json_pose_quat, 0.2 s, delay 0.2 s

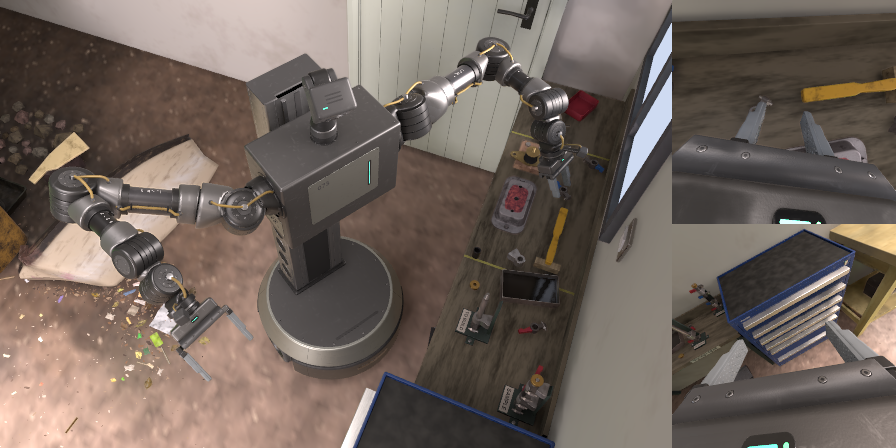R 352 -467 334, 83 20 -52, 20 -98 -6, 110. L 369 633 73, 49 9 -87, 19 -98 1, 49. Base. Camera 891 -505 1560, -46 29 -84, 57 82 -4
{"right": {"position": [0.352, -0.467, 0.334], "rotation": [0.073, -0.870, -0.074, -0.482], "gripper": 0.110}, "left": {"position": [0.369, 0.633, 0.073], "rotation": [0.022, -0.961, -0.095, -0.257], "gripper": 0.049}, "base": [0.000, 0.000, 0.000]}

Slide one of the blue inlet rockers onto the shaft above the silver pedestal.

{"left": {"position": [0.353, 0.673, 0.064], "rotation": [0.023, -0.961, -0.090, -0.261]}}
